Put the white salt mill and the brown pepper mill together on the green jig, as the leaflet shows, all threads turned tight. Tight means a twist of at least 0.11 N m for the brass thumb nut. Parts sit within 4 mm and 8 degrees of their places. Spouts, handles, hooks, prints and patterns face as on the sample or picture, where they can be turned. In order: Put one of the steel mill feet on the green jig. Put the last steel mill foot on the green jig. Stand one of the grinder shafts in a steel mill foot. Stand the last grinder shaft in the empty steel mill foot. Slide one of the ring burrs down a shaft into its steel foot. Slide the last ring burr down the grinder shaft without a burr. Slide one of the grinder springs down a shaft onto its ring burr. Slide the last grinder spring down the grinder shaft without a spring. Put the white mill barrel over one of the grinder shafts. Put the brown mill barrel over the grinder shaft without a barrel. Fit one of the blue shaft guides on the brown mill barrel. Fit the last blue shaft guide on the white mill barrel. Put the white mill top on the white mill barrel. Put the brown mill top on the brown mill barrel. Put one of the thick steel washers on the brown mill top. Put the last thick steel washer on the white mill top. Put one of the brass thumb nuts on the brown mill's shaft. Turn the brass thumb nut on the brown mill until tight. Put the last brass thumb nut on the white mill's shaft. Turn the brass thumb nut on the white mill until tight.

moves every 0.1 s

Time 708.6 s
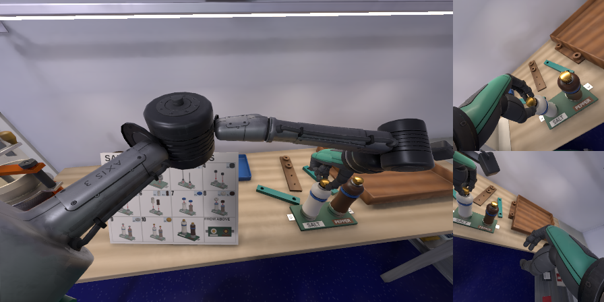C537 R625556275500600500522500598028t515525625i524568625m507568625r490540566l478539560e615537172 L569579317500600500501500400017t515469624i524437625m506438625r490460561l479460555e483527299

L499499500500525500500
L499499500500536499500t500492498i499505499m500503499r500500497l500500498
L499499500500545499500t500491498m500503499l500499498
L499499500500551499500r499499498
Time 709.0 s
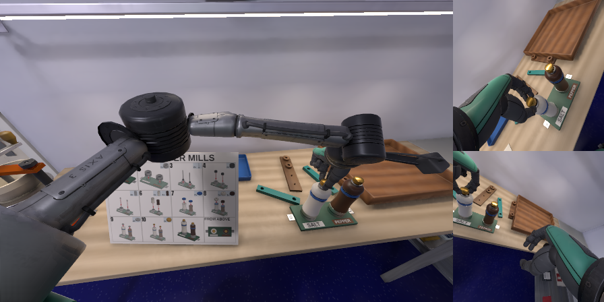C537 R625556275500600500522500598028t515525625i524568625m507568625r490540566l478539560e615537172 L569580317499600500445500416017t516469624i523437625m506438625r491460558l479460552e471528304

L499499500500553499500t500490497i499506498m500504498l500499499e466510511
L499499500500553499500t500488497i499507498m500505498l500499499
L499499500500551499500r500499499
L500499501500549499500l500499499
